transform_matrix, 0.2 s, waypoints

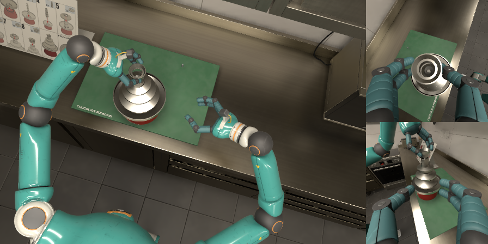R 546 -124 1176, 30 89 -35, 95 -32 0, 50, tips 0 -34 145, 12 33 147, -12 33 146. L 614 100 1175, 33 -52 -79, -92 -37 -13, 43, tips 0 30 145, 12 -33 146, -12 -28 147. Base. Camera 171 -125 2090, 33 3 -94, 30 -95 8
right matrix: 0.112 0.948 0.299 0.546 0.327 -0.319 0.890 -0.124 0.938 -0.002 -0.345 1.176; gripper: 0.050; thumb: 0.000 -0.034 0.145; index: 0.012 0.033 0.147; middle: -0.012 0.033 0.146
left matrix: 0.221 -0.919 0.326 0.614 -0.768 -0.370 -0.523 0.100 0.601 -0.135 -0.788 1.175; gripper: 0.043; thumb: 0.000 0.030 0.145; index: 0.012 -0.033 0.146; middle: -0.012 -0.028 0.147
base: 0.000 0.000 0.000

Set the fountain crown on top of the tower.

right matrix: 0.112 0.948 0.299 0.546 0.327 -0.319 0.890 -0.124 0.939 -0.002 -0.345 1.176; index: 0.012 0.033 0.146
left matrix: 0.221 -0.919 0.326 0.612 -0.768 -0.371 -0.523 0.101 0.601 -0.135 -0.788 1.167; gripper: 0.028; thumb: 0.000 0.021 0.143; index: 0.012 -0.027 0.146; middle: -0.012 -0.019 0.145
